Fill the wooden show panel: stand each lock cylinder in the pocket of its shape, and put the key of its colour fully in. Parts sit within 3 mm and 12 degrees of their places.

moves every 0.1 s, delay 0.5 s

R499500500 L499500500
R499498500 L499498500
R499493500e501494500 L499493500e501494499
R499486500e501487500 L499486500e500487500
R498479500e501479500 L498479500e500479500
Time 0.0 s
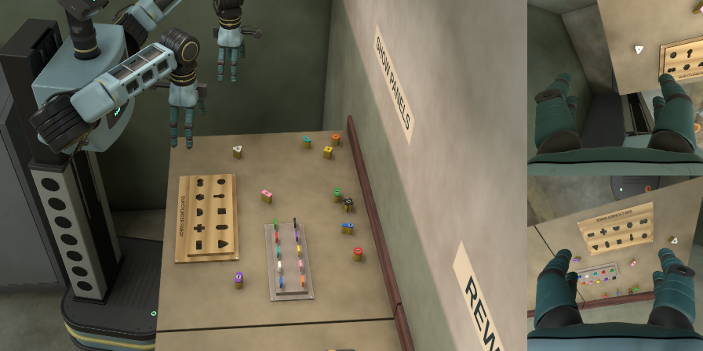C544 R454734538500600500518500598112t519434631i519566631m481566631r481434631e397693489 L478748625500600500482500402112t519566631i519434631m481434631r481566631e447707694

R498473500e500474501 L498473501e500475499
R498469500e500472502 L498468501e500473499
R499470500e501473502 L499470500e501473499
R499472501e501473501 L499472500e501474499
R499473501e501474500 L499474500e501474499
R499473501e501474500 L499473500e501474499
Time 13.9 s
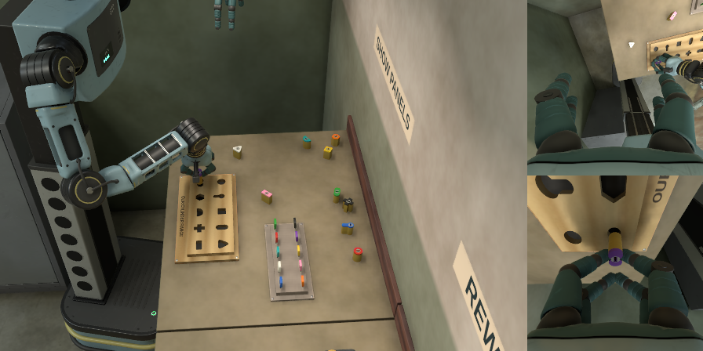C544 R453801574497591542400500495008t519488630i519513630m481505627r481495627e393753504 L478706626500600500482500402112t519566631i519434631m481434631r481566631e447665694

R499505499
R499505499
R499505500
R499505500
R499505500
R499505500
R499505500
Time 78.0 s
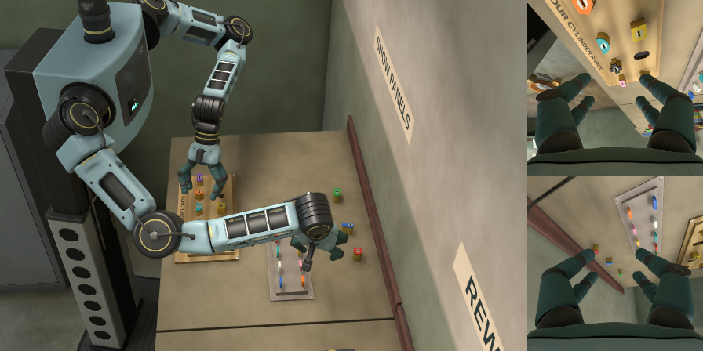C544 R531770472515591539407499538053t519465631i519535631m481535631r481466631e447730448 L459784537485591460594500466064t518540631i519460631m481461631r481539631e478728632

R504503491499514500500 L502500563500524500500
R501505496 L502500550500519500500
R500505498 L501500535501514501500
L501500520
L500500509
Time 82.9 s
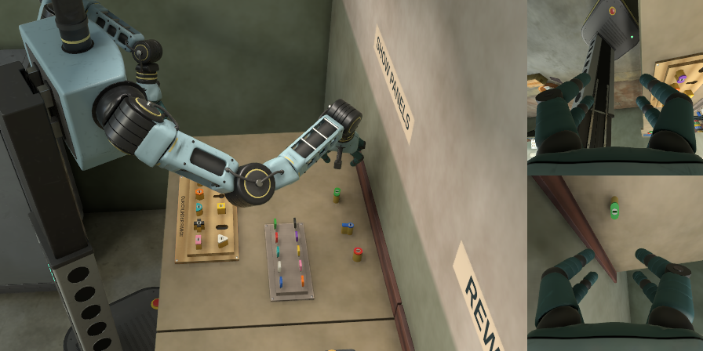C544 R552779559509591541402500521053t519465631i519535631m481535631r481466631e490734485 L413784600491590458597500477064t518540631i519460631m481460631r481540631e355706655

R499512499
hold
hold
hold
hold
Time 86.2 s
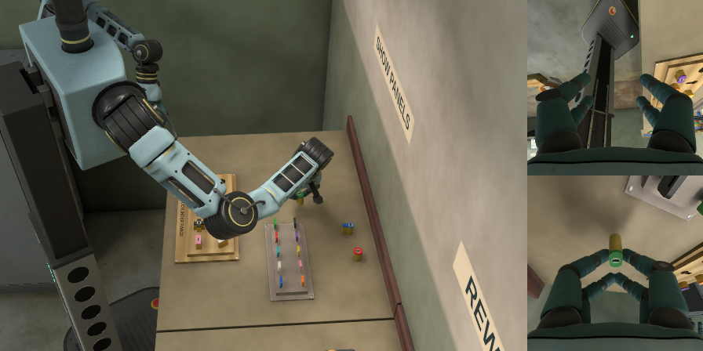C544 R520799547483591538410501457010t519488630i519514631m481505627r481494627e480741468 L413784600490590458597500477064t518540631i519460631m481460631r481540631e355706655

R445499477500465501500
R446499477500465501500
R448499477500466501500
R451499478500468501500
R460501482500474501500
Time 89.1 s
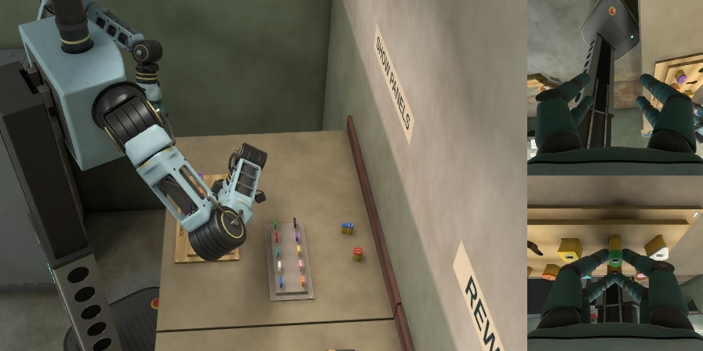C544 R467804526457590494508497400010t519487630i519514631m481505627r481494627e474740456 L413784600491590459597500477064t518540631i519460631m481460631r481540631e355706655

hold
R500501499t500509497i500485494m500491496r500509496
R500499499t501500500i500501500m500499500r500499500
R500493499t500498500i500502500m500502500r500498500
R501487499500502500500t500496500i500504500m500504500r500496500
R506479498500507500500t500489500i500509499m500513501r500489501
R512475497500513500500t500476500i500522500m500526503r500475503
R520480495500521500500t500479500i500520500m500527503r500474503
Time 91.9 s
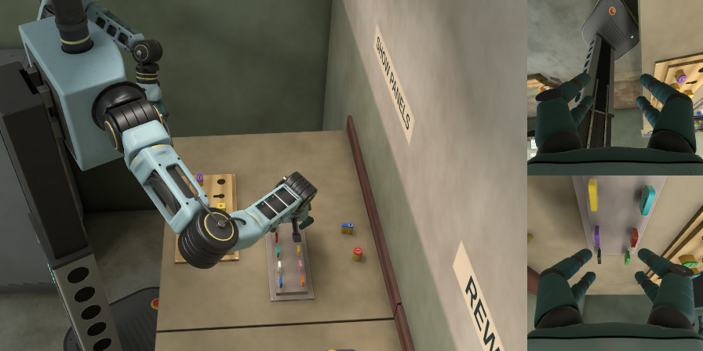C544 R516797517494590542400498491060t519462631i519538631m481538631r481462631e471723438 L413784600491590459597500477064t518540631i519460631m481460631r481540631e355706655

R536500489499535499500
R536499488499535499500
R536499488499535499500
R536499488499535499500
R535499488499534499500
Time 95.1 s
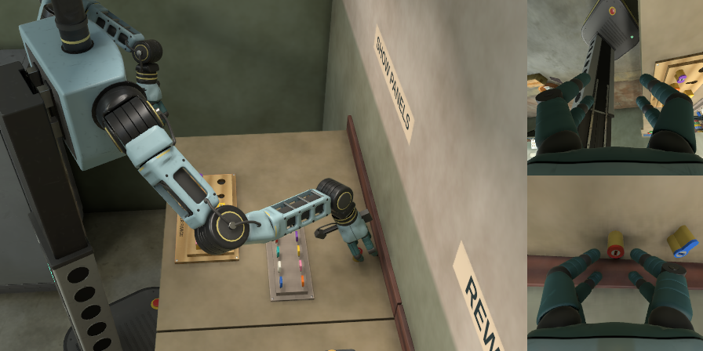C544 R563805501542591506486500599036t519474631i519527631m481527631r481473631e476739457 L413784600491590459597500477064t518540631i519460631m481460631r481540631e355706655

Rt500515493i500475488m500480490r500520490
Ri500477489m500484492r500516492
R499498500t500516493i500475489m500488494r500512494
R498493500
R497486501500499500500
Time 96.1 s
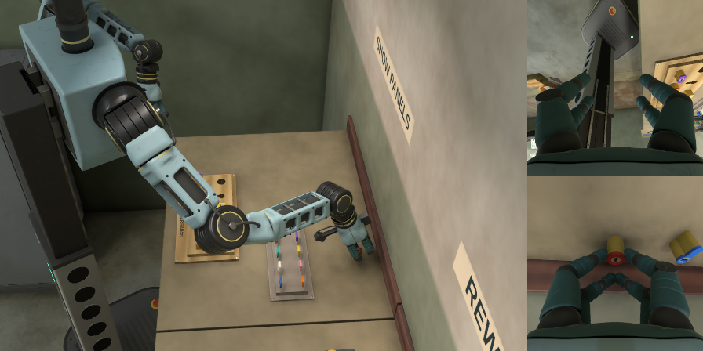C544 R563807501542590506486500599017t519484630i519518631m481506626r481494627e476740458 L413784600490590459597500477064t518540631i519460631m481460631r481540631e355706655

R439487546500469501500
R438495547500469501500
R437498547500469501500
R437499547500468501500
R437499547500468500500
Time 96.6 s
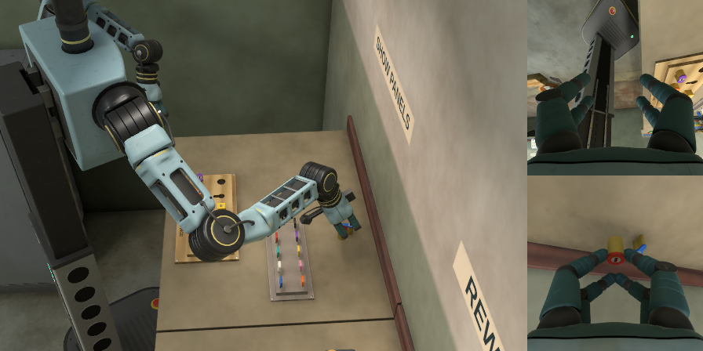C544 R551793511540590515464500593017t519485630i519518631m481506626r481494627e474735450 L413784600490590458597500477064t518540631i519460631m481460631r481540631e355706655

R437499547501468500500
R437499547501469500500
R436499546501469501500
R436499546500468501500
R437499545500468501500e504516528
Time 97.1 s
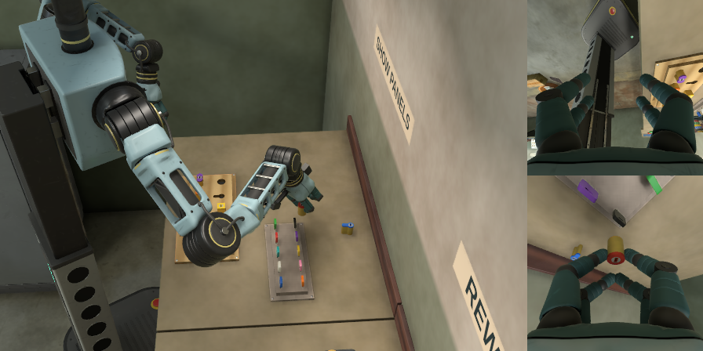C544 R525791532529591530427501568017t519485630i519518631m481506626r481494627e472735448 L413784600490590459597500477064t518540631i519460631m481460631r481540631e355706655

R437500545501469500500e504516532
R437503544501469500500
R439508543501470501500
R447516536500474501500
R458521528500479501500
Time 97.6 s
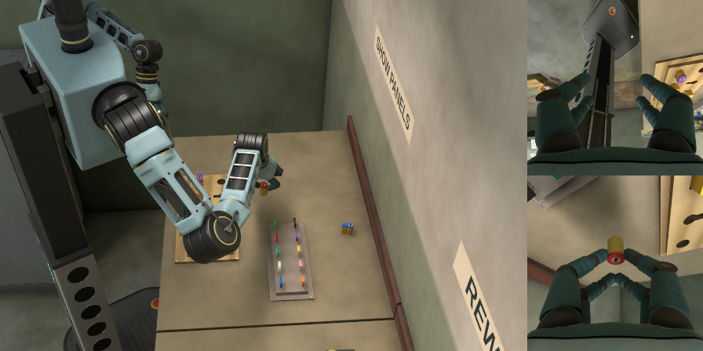C544 R498791552513591540404501529017t519485630i519518631m481506626r481494627e472741454 L413784600490591459597500477064t518540631i519460631m481460631r481540631e355706655

R473521517500487500500
R486517508501493500500
hold
R498504499
hold
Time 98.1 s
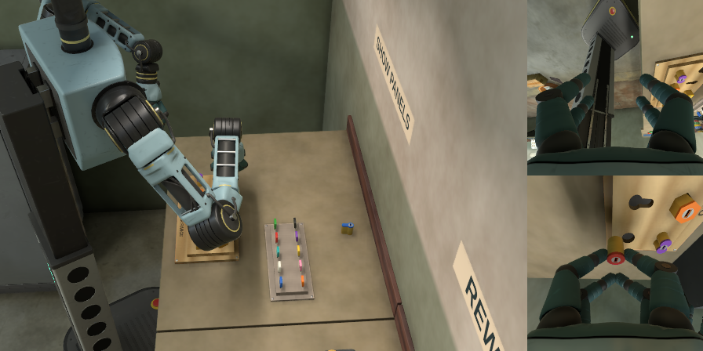C544 R473795570495591542401500487017t519485630i519518631m481506626r481494627e472749469 L413784600491590459597500477064t518540631i519460631m481460631r481540631e355706655

hold
hold
hold
hold
hold
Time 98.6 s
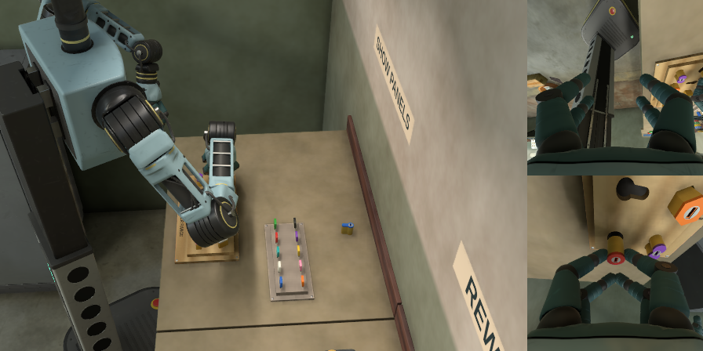C544 R468801574491590542402500478017t519485630i519518631m481506626r481494627e470751474 L413784600491590458597500477064t518540631i519460631m481460631r481540631e355706655

hold
hold
R501500498
hold
Ri500474488
R499499499
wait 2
R499500499500498501500
R500502500500496502500
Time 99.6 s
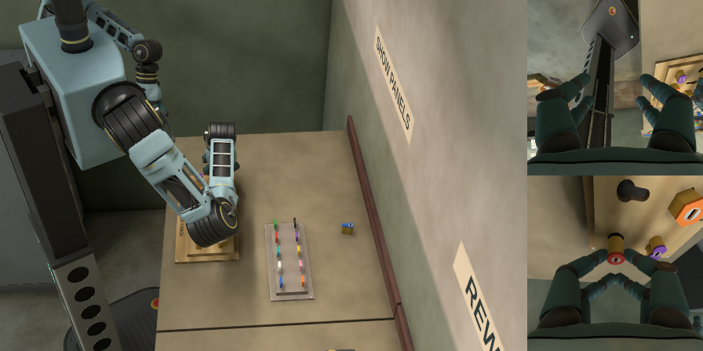C544 R468801573491590542402500478017t519485630i519518631m481506626r481494627e470751474 L413784600491590458597500477064t518540631i519460631m481460631r481540631e355706655

R500504500500496502500
R499505500500497501500
R499505499
R499505499
R499505498
R499505498
R500505499
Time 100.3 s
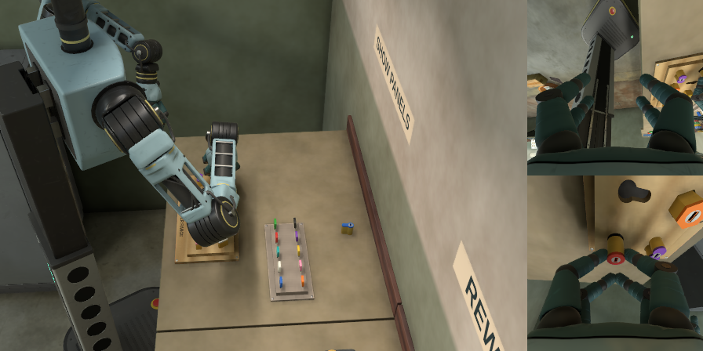C544 R468802574488590541403499475017t519485630i519518631m481506626r481494627e471751474 L413784600491590458597500477064t518540631i519460631m481460631r481540631e355706655

R500505499
R500504499
hold
hold
Rt500511496i500480492m500491496r500509496
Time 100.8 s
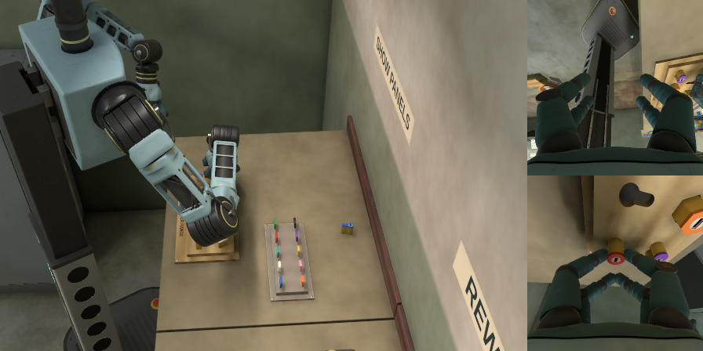C544 R468804574487590541404498474017t519485630i519518631m481506626r481494627e471751475 L413784600491590458597500477064t518540631i519460631m481460631r481540631e355706655

R500499499t500504499i500493498m500497499r500503499
R500494499t500499500i500501500m500501500r500499500
R502488498501501500500t500497500i500503500m500503500r500497500
R510481494501506500500t500495500i500505500m500505500r500495500
R520479488500513500500t500485500i500514499m500519502r500481502
R534484481500521500500t500487500i500514499m500520503r500480503
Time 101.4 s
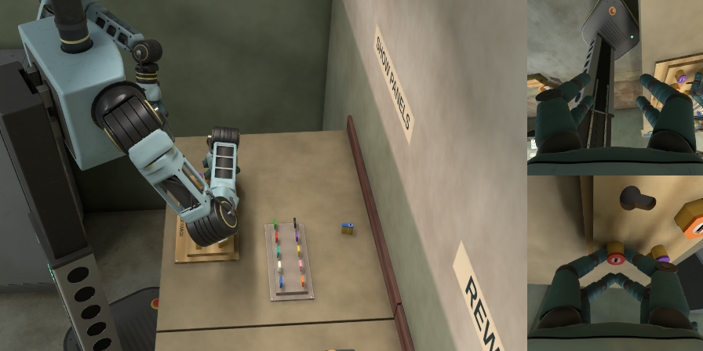C544 R468805574487590541404498474017t519484630i519518631m481506627r481494627e470751475 L413784600491590458597500477064t518540631i519460631m481460631r481540631e355706655

R545492476500528500500t500491500i500508499m500518503r500482503
R552497472500531500500i500502500
R554499471500533499500m500506501r500494501
R555499470500534499500m500503501
R556500470499534499500
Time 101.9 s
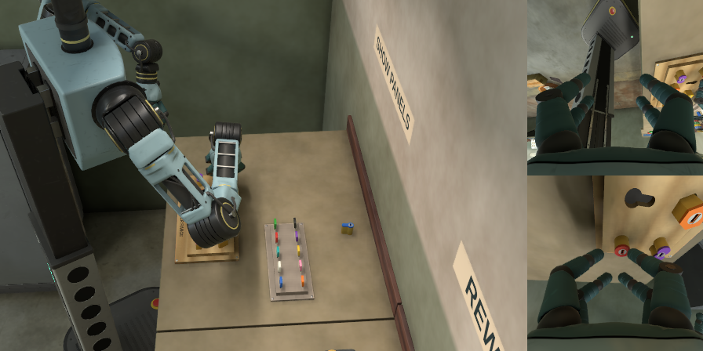C544 R472799571491590542402498483036t519474631i519527631m481516628r481484628e471750472 L413784600491590458597500477064t518540631i519460631m481460631r481540631e355706655

R555500469499534499500
R555500469499534499500
R554500469500534499500
R554499469500534499500
R554500469499534499500e504499504
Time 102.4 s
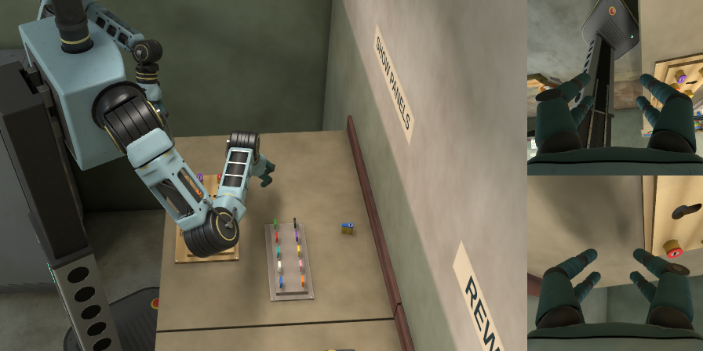C544 R495798560511590542404498529047t519469631i519532631m481530631r481470631e471747463 L413784600491590458597500477064t518540631i519460631m481460631r481540631e355706655

R554500469499534500500
R554499469499534500500
R553499469499534500500
R552499468499533499500
R551500469499533499500
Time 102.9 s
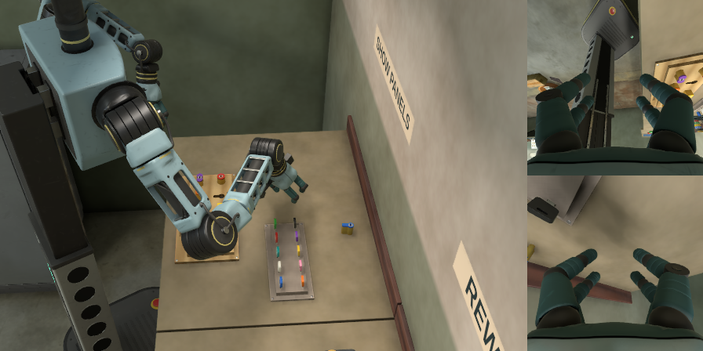C544 R519798546530590531430499571046t519469631i519532631m481531631r481469631e470746460 L413784600491590458597500477064t518540631i519460631m481460631r481540631e355706655

R548499471499531499500e518494518
R542500474500528500500e519491517
R531501480500521499500e515492513
R519503488500513499500
R508504494
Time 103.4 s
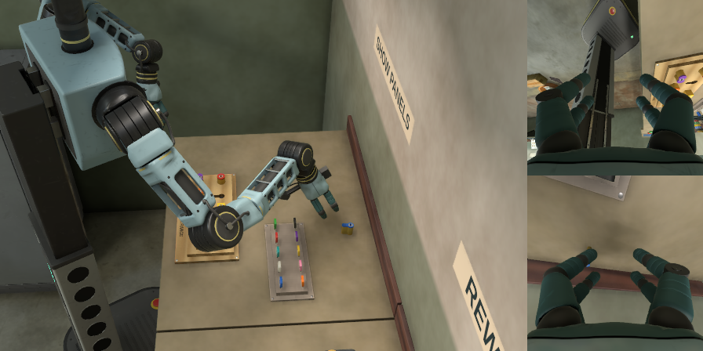C544 R543798532540591512473500596046t519469631i519532631m481531631r481469631e473746465 L413784600491590458597500477064t518540631i519460631m481460631r481540631e355706655

R503504498
hold
hold
hold
hold
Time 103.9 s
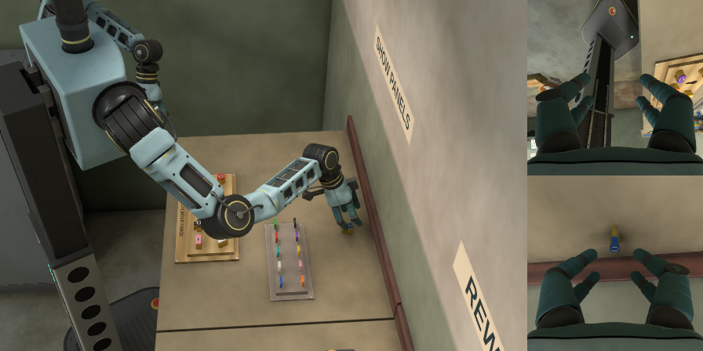C544 R557799523542591498505500600046t519469631i519532631m481531631r481469631e479744471 L413784600491590459597500477064t518540631i519460631m481460631r481540631e355706655

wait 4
R498508499500501500500t500505500i500494500m500494500r500505500
R498516499t500511500i500488500m500488500r500511500
R498520499t500511500i500488500m500488500r500511500
R498518499500501500500t500511500i500488500m500488500r500511500
R498511499t500511500i500488500m500488500r500511500
Rt500502500i500497499m500497499r500502500
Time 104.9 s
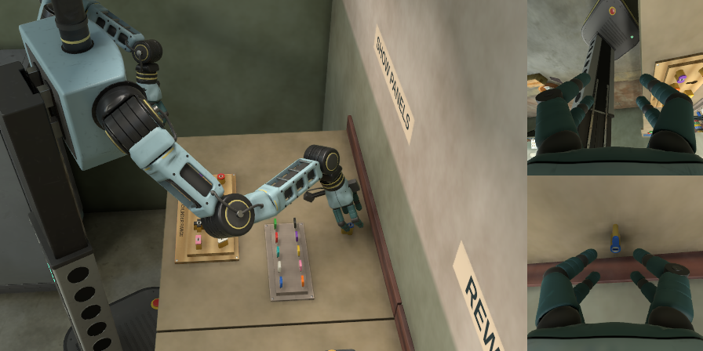C544 R558800523542591498506500600046t519469631i519532631m481531631r481469631e479744472 L413784600491590458597500477064t518540631i519460631m481460631r481540631e355706655

R499501499t500507498i500488496m500488496r500512497
Rt500504500i500496500m500497500r500504500
Rt500503501i500497501
Rt500499500i500500501m500500501r500501500
Rt500506497i500488494m500489495r500511495
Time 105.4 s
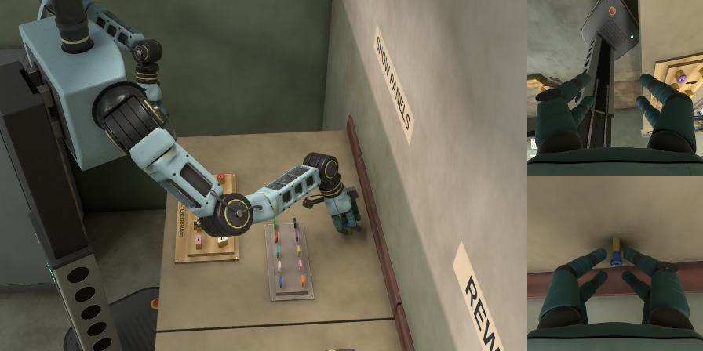C544 R557807523542591497508500600017t519483631i519517631m481516631r481482631e478745474 L413784600491590458597500477064t518540631i519460631m481460631r481540631e355706655

R500499499t500514492i500478487m500479487r500521488
R499495500500498500500t500516492i500476486m500477486r500522487
R498490501500496500500t500516492i500477487m500479488r500520488
R494483502500490500500
R490476504500482500500
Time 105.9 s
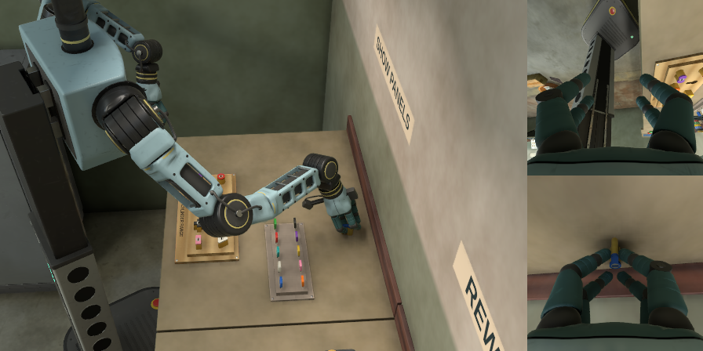C544 R557807523542591497508500600008t519488631i519512631m481511631r481489630e478745474 L413784600491590458597500477064t518540631i519460631m481460631r481540631e355706655

R486477506500474500500
R483484507500469500500
R482492508500466500500
R481497508500465500500
R481499508500465500500
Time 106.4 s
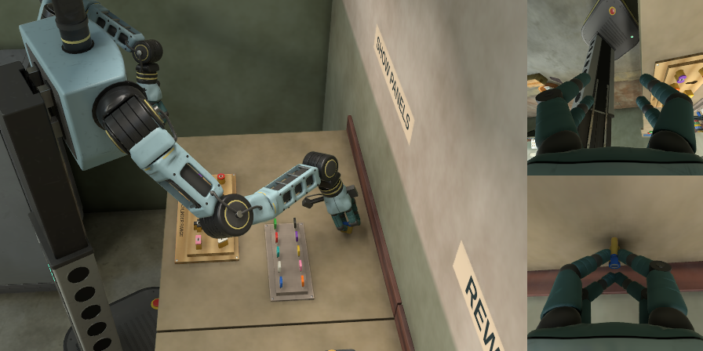C544 R557805523542591499503500600003t519489629i519509629m481505628r481494628e478745472 L413784600490590458597500477064t518540631i519460631m481460631r481540631e355706655

R481499508500465500500
R481499508500465500500
R480499508500465501500
R480499507500465501500
R480499507501465501500
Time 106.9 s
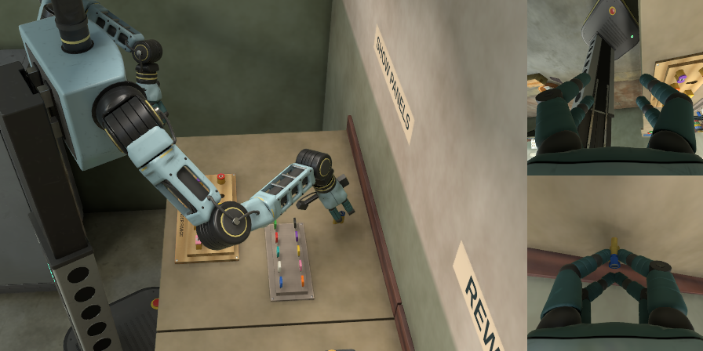C544 R550799527539591516460501592003t519489629i519509629m481505628r481494628e477741462 L413784600490590458597500477064t518540631i519460631m481460631r481540631e355706655

R480499506501465500500
R480499506501466500500
R480499506500466500500
R479499506500465500500
R479499506500465500500
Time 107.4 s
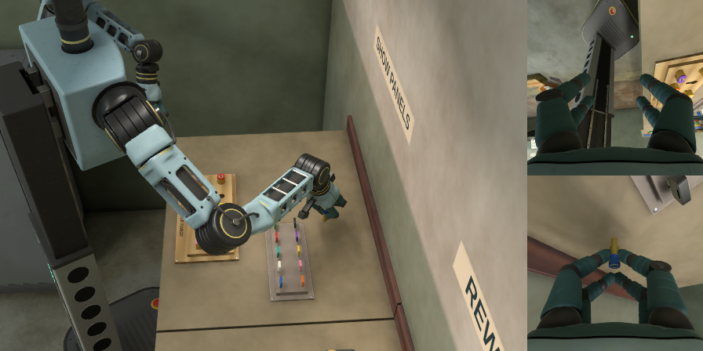C544 R542799531525591533420501560003t519489629i519509629m481505628r481494628e477737456 L413784600491590458597500477064t518540631i519460631m481460631r481540631e355706655

R479499505500465500500
R479499504500465500500
R480499504500465500500
R480499504500465500500
R480499504500465500500
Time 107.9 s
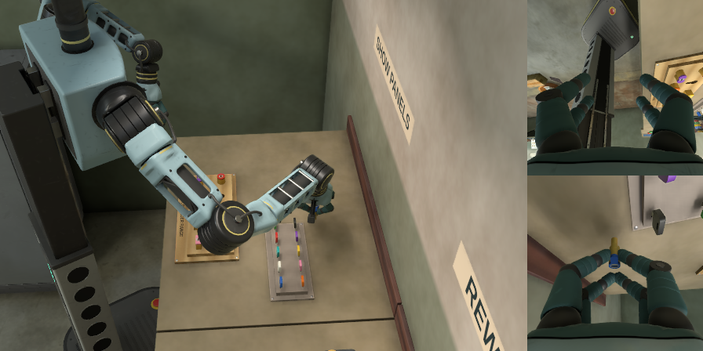C544 R533799534506591542401500513003t519489629i519509629m481505628r481494628e479735456 L413784600491590459597500477064t518540631i519460631m481460631r481540631e355706655

R480499504500466500500
R480499503500466500500
R480499503500465500500
R481498503500465500500
R480499503500465500500
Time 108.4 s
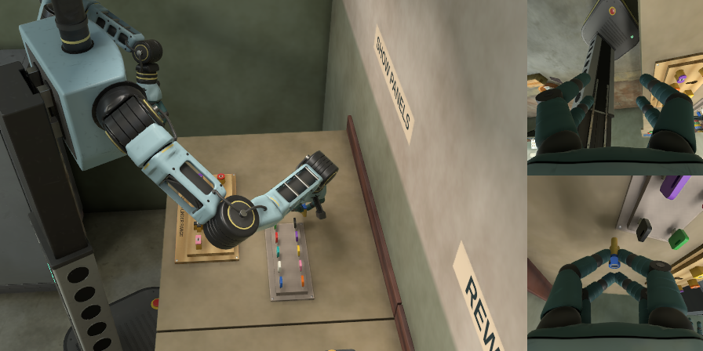C544 R524799536485591539407500462003t519489629i519509629m481505628r481494628e482735459 L413784600491590459597500477064t518540631i519460631m481460631r481540631e355706655

R481499502500466500500
R481499502500466500500
R482499502500466500500
R482499502499465500500
R483499502499465500500
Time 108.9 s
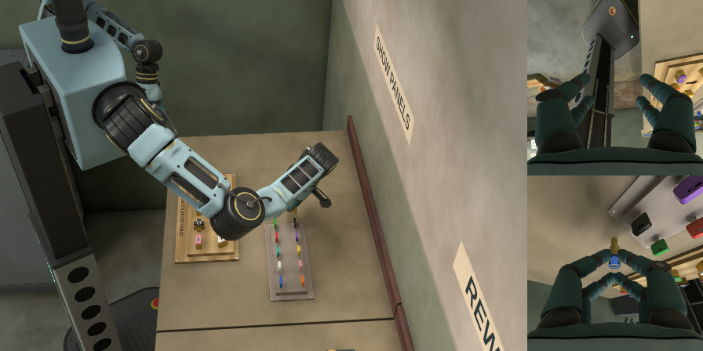C544 R516799538467591526438501422003t519489629i519509629m481505628r481494628e485735466 L413784600491590459597500477064t518540631i519460631m481460631r481540631e355706655

R483499502500465500500
R483499502500466500500
R483499502500466500500
R484499502500466500500
R484499502500466500500
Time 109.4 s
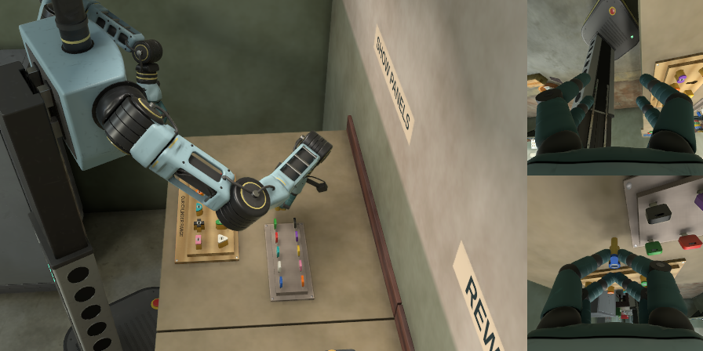C544 R508799539459591507484501401003t519489629i519509629m481505628r481494628e487735473 L413784600490590459597500477064t518540631i519460631m481460631r481540631e355706655

R484499502500466500500
R485499503500466500500
R485499503500465500500
R485499503500465501500
R486499503500466500500
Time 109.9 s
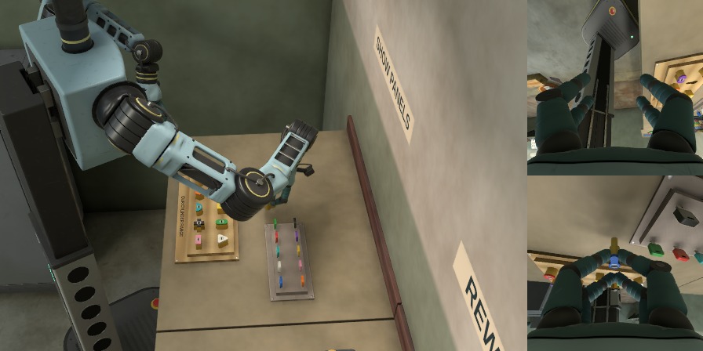C544 R501799539461591486535500406003t519489629i519509629m481505628r481494628e489735480 L413784600491590459597500477064t518540631i519460631m481460631r481540631e355706655

R486499503500466500500e504494513
R486499504500466500500
R486499504500466500500
R486499504500466501500
R486499504500466500500
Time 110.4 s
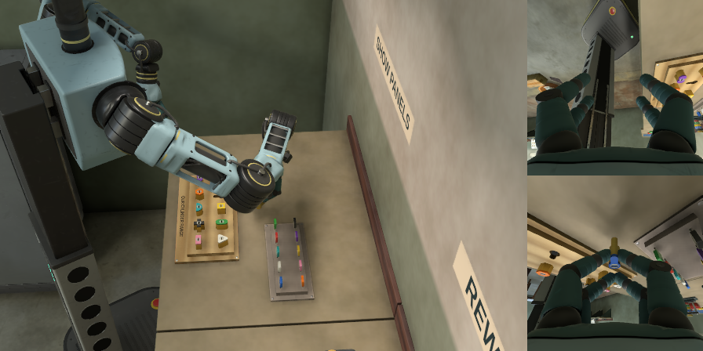C544 R495799540473591468577500436003t519489629i519509629m481505628r481494628e490734485 L413784600491590458597500477064t518540631i519460631m481460631r481540631e355706655

R486499505500466500500e506490512
R486500505500466500500e506489512
R486499505500466500500
R486499505500466501500
R486499506500466501500
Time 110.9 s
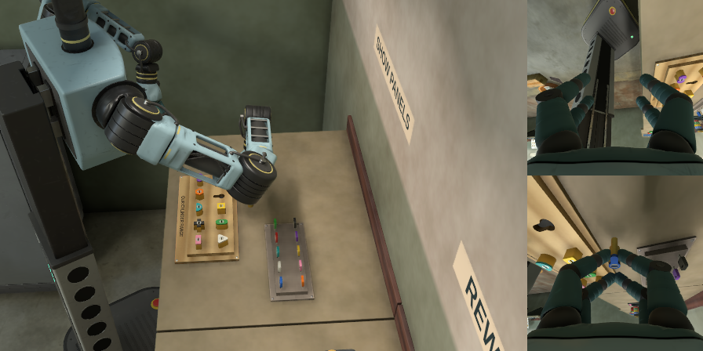C544 R490799542492591459598500482003t519489629i519509629m481505628r481494628e491732490 L413784600491590458597500477064t518540631i519460631m481460631r481540631e355706655

R486499506500466500500
R486499507500466500500
R485499507500465500500
R485500507500465500500
R485499507500466500500
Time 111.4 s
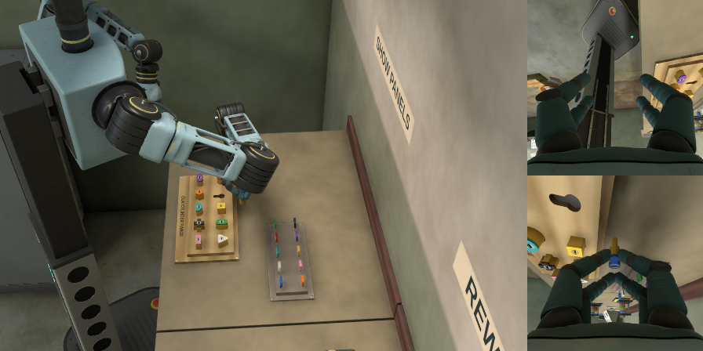C544 R484799545514591460595500532003t519489629i519509629m481505628r481494628e493729494 L413784600491590458597500477064t518540631i519460631m481460631r481540631e355706655

R485499507500466501500
R485499507500466501500e502495505
R484500507500466501500e502495504
R484500507501467500500e502495504
R484499507501469500500e502493505
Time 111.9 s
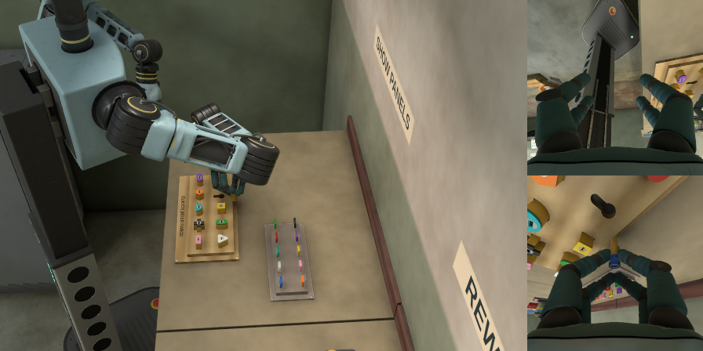C544 R479799548532591472566500575003t519489629i519509629m481505628r481494628e494727498 L413784600491590458597500477064t518540631i519460631m481460631r481540631e355706655

R487500506500474500500e502494504
R491502504500482500500
R495504501500490500500
R498505500
R499504499
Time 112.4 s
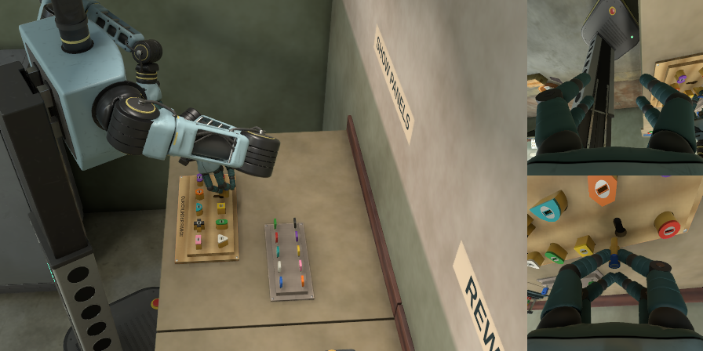C544 R473799552541591491521501598003t519489629i519509629m481505628r481494628e495724500 L413784600491590458597500477064t518540631i519460631m481460631r481540631e355706655

hold
hold
hold
hold
R500500498
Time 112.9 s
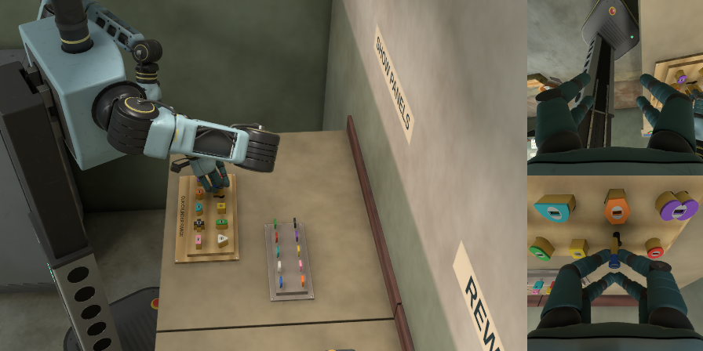C544 R469800555542591502495500600003t519489629i519509629m481505628r481494628e495723502 L413784600491590458597500477064t518540631i519460631m481460631r481540631e355706655

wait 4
R499501501500500497500
R499503502500500494500
R498505502
R498506500
R499506499
R500505499
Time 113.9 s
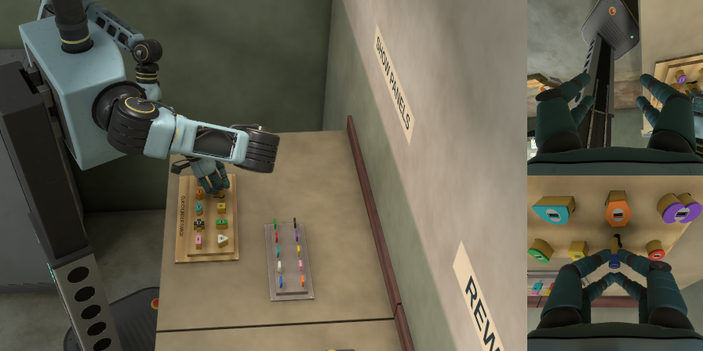C544 R469801555542591502495500600003t519489629i519509629m481505628r481494628e495723502 L413784600491590458597500477064t518540631i519460631m481460631r481540631e355706655

R500505499
R500505499
R499505499
R499505499
hold
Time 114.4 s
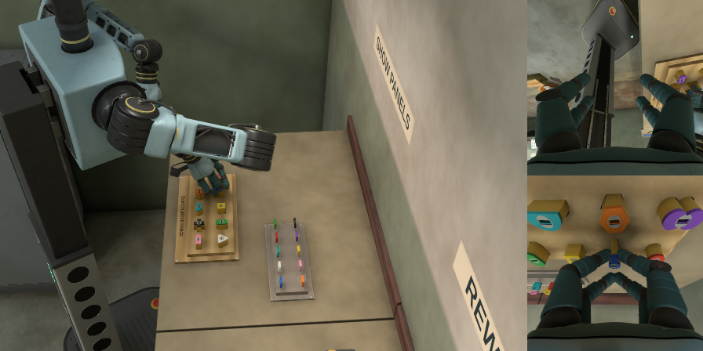C544 R469803555547588501496501600003t519489629i519509629m481505628r481494628e493725505 L413784600491590458597500477064t518540631i519460631m481460631r481540631e355706655

hold
R500502498
hold
hold
R500501498500500499500t500508497i500488495m500490495r500510495
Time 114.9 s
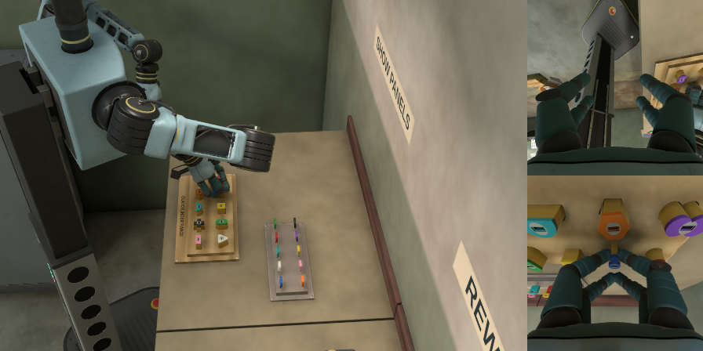C544 R469805556547588502495501600003t519490629i519509629m481505628r481494628e493726505 L413784600491590458597500477064t518540631i519460631m481460631r481540631e355706655

R500499498t500500501i500500501m500501500r500501500
R501494497t500498500i500502500m500502500r500498500
R503487494500502500500t500496500i500504500m500504500r500496500
R510476484500508500500i500503499
R519469472500515500500
R529473457500523500500t500501500e514485456
R537482445500529500500t500499501i500503501m500506502r500495502
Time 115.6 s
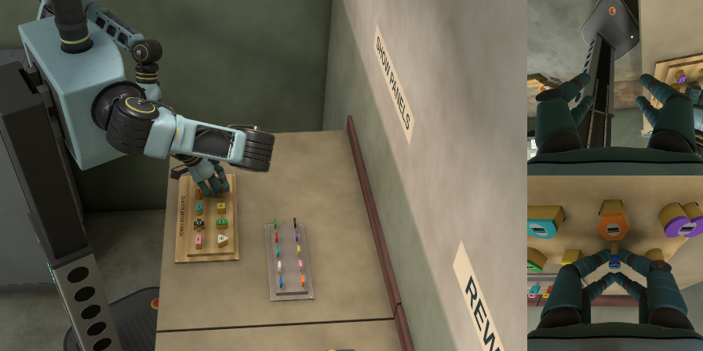C544 R469805556547588502495501600005t519489629i519510630m481505629r481494628e493726505 L413784600491590458597500477064t518540631i519460631m481460631r481540631e355706655

R541491438500533499500t500497501i500504501m500508502r500494502
R542497436500535499500m500508502r500493502
R542499435499535499500t500497501i500503501
R542500436499535500500r500497501
R542499436499535500500r500498501
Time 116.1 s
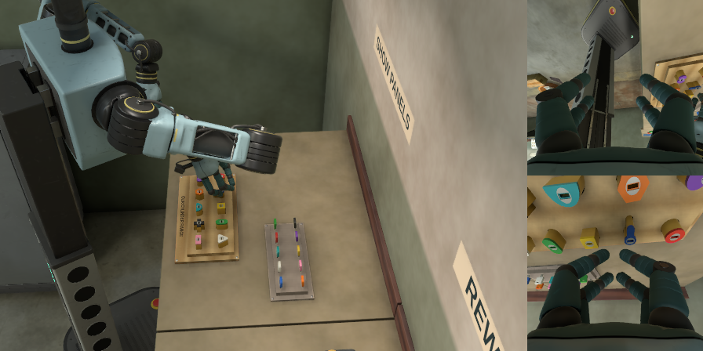C544 R474796548546588495510500600012t519485629i519514629m481509629r481490628e497721497 L413784600491590458597500477064t518540631i519460631m481460631r481540631e355706655

R541499437500535500500m500501500
R541499437500535499500
R541500437500535499500i500501500
R540500437500534499500
R539500439500534499500
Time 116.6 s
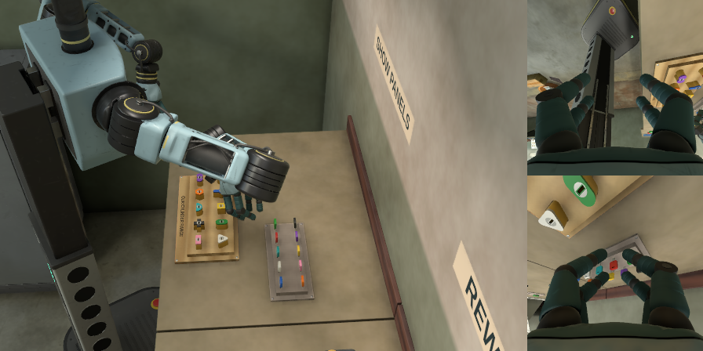C544 R492794521538588473556500583019t519482631i519517631m481517631r481483630e497715471 L413784600491590458597500477064t518540631i519460631m481460631r481540631e355706655

R537499442499532499500
R534499448499529500500
R525501462500521500500
R515503476500513499500
R506504489500506499500
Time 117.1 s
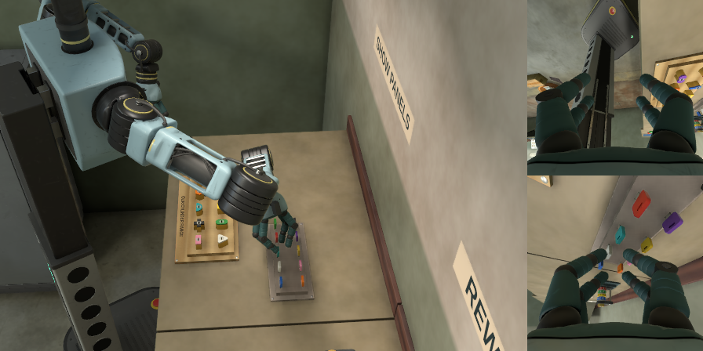C544 R509794493520589458590500544020t519482631i519518631m481518631r481482631e490707451 L413784600491590458597500477064t518540631i519460631m481460631r481540631e355706655

R502504496
R500503499
hold
hold
hold
